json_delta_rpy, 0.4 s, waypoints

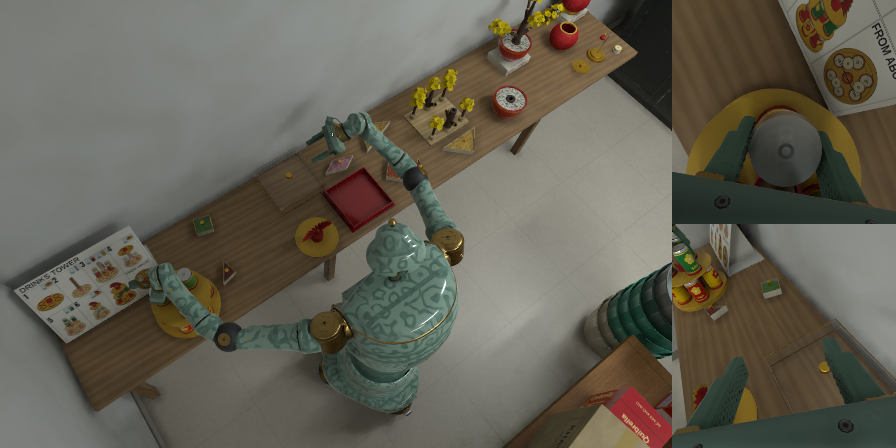R 687 -125 314, 29 79 -54, 94 -34 -1, 70. L 581 618 186, 21 27 -94, 78 -62 -1, 52. Base. Camera -182 473 1942, 32 -27 -91, -59 -81 4

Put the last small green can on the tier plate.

{"right": {"position": {"x": 0.0, "y": -0.3, "z": 0.0}}, "left": {"position": {"x": -0.2, "y": 0.3, "z": -1.8}, "grip": 0.64}}
